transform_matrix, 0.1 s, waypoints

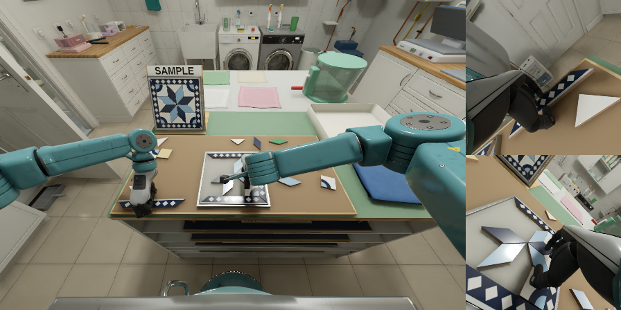R 455 -47 38, -1 3 -100, 100 -3 -1, 23, tips 17 20 107, 16 74 107, 6 44 73. L 363 270 13, 0 0 -100, 100 2 0, 12, tips 17 -28 107, 18 -65 108, 7 -44 68. Base. Head 0 49. Camera 146 0 511, 66 0 -75, 0 -100 0
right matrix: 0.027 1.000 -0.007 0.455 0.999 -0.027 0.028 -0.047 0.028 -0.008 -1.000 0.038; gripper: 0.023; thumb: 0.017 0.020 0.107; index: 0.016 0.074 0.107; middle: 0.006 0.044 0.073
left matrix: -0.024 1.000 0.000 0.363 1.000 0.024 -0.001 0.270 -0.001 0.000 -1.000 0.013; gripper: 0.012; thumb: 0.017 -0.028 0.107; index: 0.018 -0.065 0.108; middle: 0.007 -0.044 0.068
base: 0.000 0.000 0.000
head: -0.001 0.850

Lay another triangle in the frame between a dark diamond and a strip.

right matrix: 0.019 1.000 -0.008 0.463 0.999 -0.019 0.030 -0.045 0.030 -0.009 -1.000 0.050; thumb: 0.016 0.021 0.107; middle: 0.006 0.044 0.074
left matrix: -0.024 1.000 0.000 0.363 1.000 0.024 -0.002 0.269 -0.002 0.000 -1.000 0.025; gripper: 0.000; thumb: 0.018 -0.038 0.103; index: 0.020 -0.055 0.104; middle: 0.007 -0.044 0.067
head: -0.004 0.850
